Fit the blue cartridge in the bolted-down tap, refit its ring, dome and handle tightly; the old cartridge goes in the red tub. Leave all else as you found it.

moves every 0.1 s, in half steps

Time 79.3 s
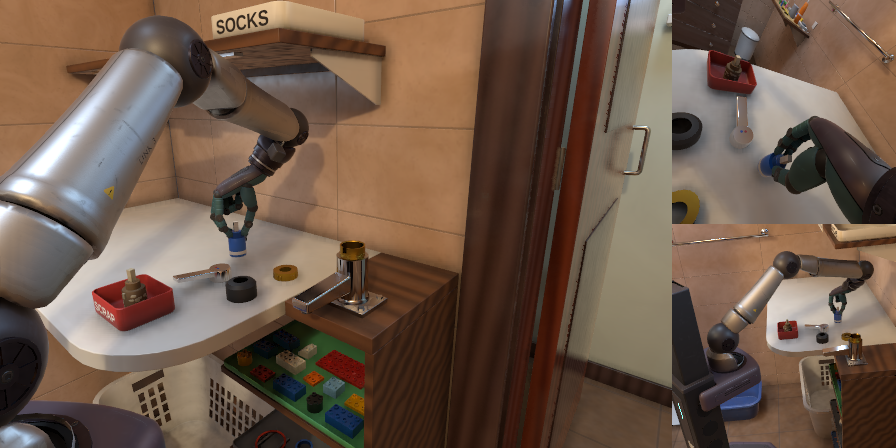C516 R447561447497600499401496489014t515530624i524558625m506560625r490541557l478541551e450486373

R523486473500578500500t501515496r500502499
R523488473500578500500t501517495i498491497m500492496
R521486473500578500500t501519494i498490497m500491496e487436429
R523488473502578499500t502520493m500490495
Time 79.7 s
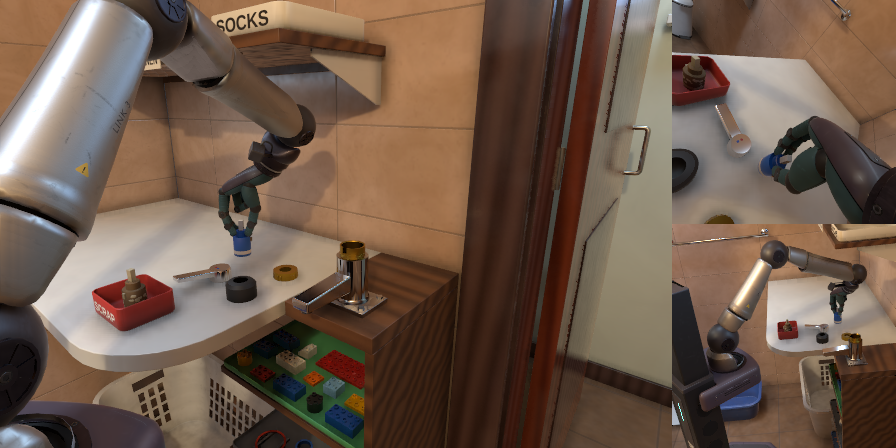C516 R450559443497600501406497533014t515530624i524558625m506560625r490543556l478542551e448474362

R523486473502578499500
R523486473502576499500i497490496
R522486475500576500500
R522486475500576500500
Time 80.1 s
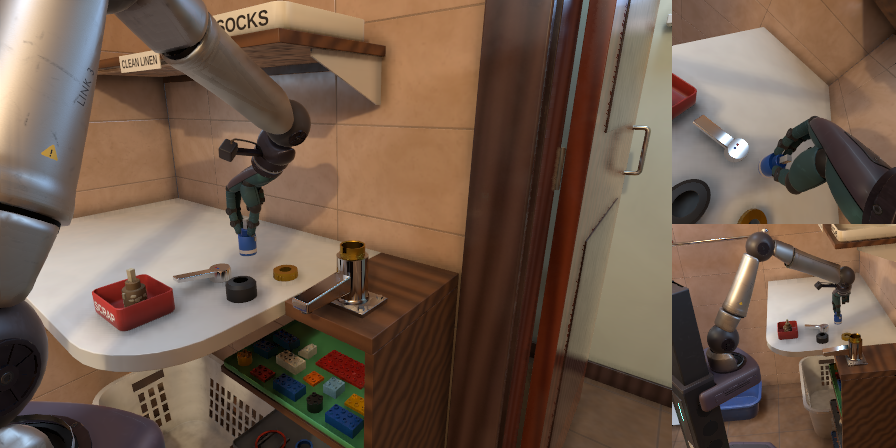C516 R454557439497600502428496570014t515530624i524558625m507560625r490543556l478542551e444465351

R525486476500578500500
R531484471500576500500
R541476463500576500500t502518494i498491496m499491496
R558468453500576500500t502520493i498490496
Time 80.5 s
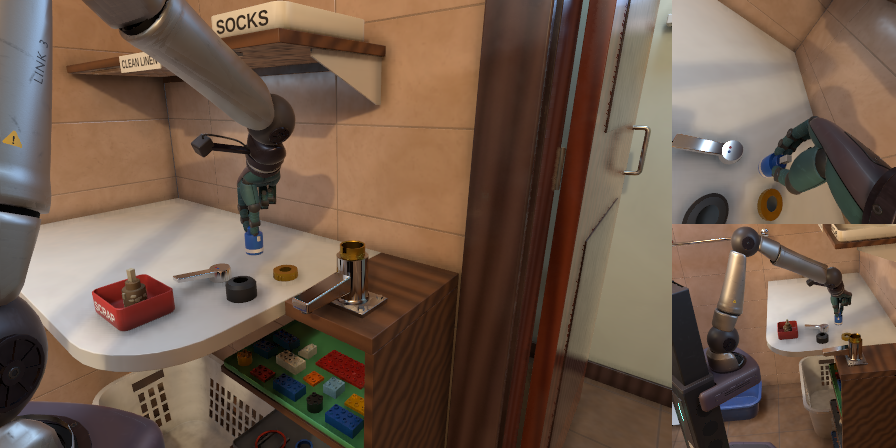C516 R459555435498600503465497593014t515530624i523558625m507559625r490543556l478542551e438460341

R576456443500576500500
R590450437500576500500m499490496
R598444434499576498500
R600444435499576498500
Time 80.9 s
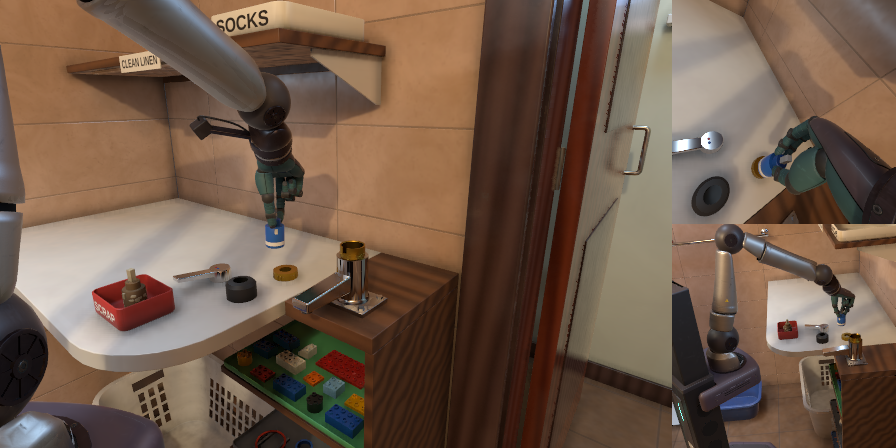C516 R472548425500600503507497600014t515530624i523558625m506559625r490543556l478542551e433455329

R600442435499578498500e467490453
R599448437500578500500e456496473
R596456439500578500500e442504501
R591472443499576498500e420518541
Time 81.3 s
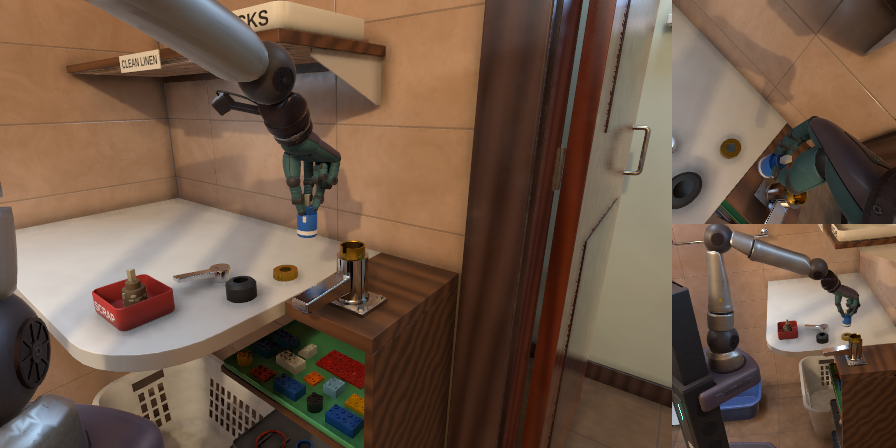C516 R488540415501600503548497587014t515530624i523558625m506559625r490543556l478542551e427454324

R586484447499576498500e387542591
R578494453499574498500e371570630
R568500460499568498500e374596653
R551500471499552498500e406596635
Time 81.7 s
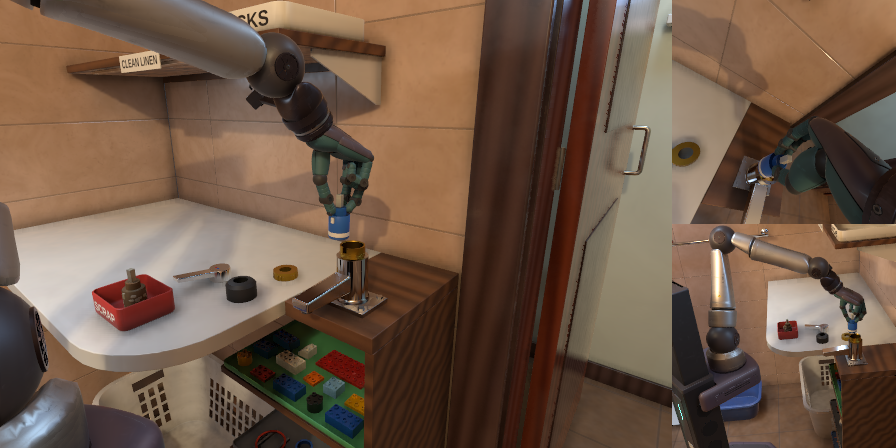C516 R501539407502600502580497560014t515530624i523558625m506559625r490543556l478542551e409463340

R530500485499532498500
R514500492499514498500
hold
hold
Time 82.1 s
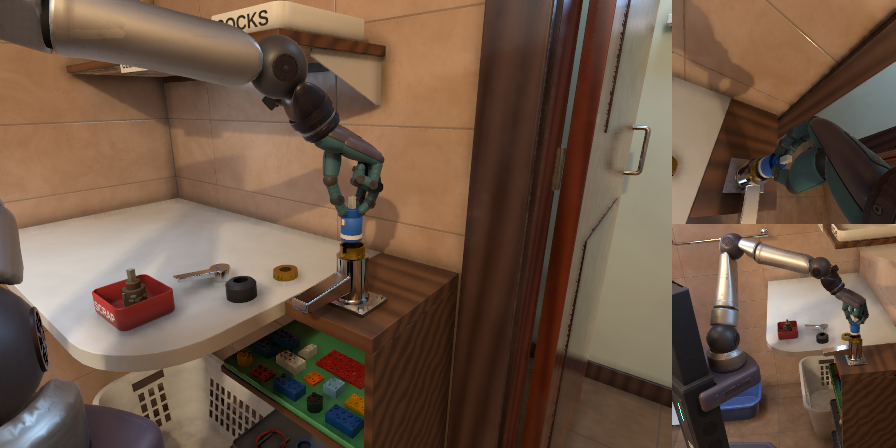C516 R505539405503600502587497548014t515530624i523558625m506559625r490543556l478542551e403471351

hold
Rt501520494m499490495
hold
hold
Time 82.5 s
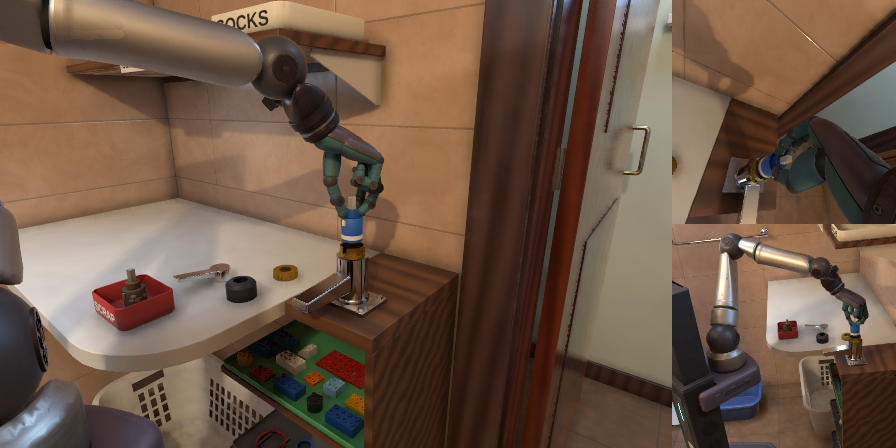C516 R505539405503600501587497549014t515530624i523558625m505559625r490543556l478542551e402472352

R502500499
hold
hold
hold
R502506499500496500500
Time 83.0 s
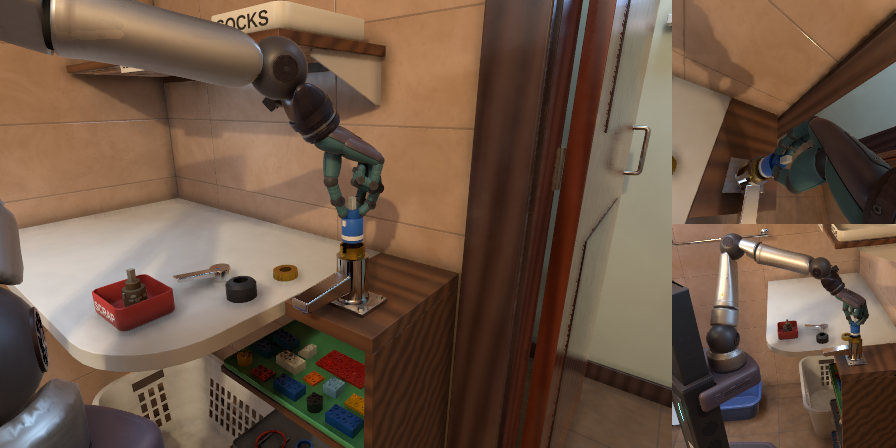C516 R505539405503600501587497549014t515530624i523558625m505559624r490543556l478542551e403472352

R502514499498492501500e509500505
R502520499e507504512
R502522499e501510517
R502518499e499510513
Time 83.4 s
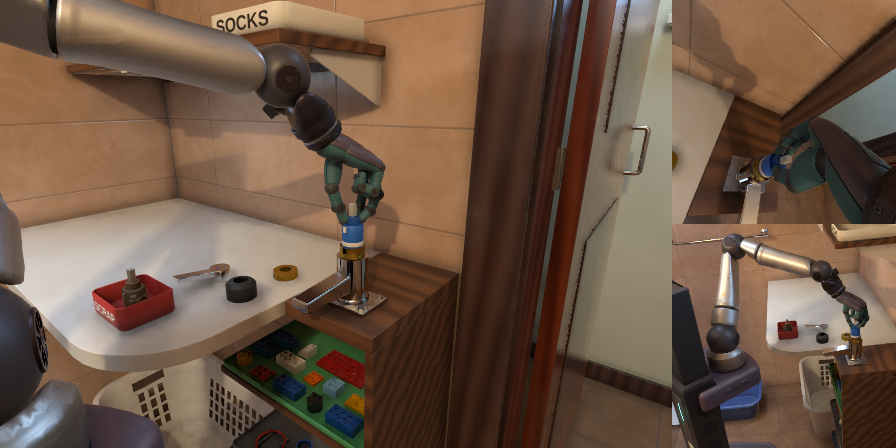C516 R505542405503600501586497552014t515530624i523558625m505559624r490543556l478542551e403472353

Re500506509
Rt499514496i499493498m501493497
hold
hold
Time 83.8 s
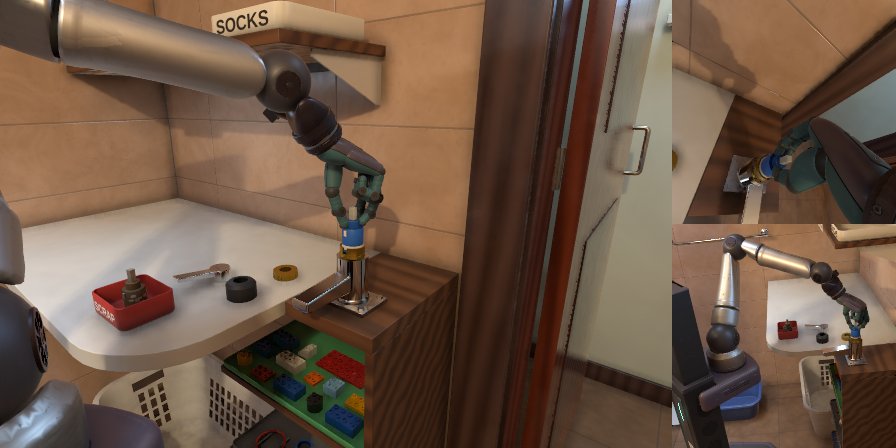C516 R505543405503600501586497552014t514529624i524557625m507560625r490543556l478542551e403473354

R499516498e497512512
R499534498e493522525
R499544498e491532534
R501542497t502515496i499494498e492534536
